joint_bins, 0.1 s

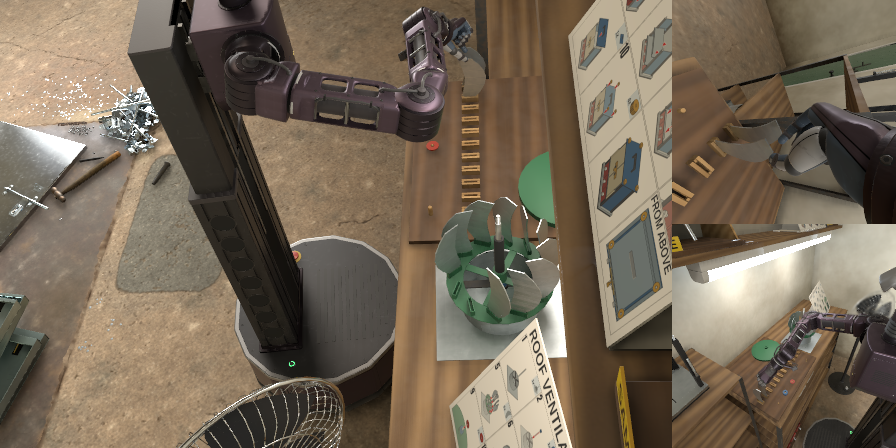R joints 76 17 -92 106 41 -54 8, 482 122 153, 50 -6 -87, 11 99 0, 8, tips 13 25 104, 13 55 106, 6 36 62, -8 34 55, -18 32 50. Torso joints 753. Base. Camera 379 -1284 1356, -13 62 -77, 98 -2 -18

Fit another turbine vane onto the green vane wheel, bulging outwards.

127 128 127 127 126 129 128 24 128 128 128 128 128 128 128 128 128 128 128 128 128 128 128 128 128 128 128
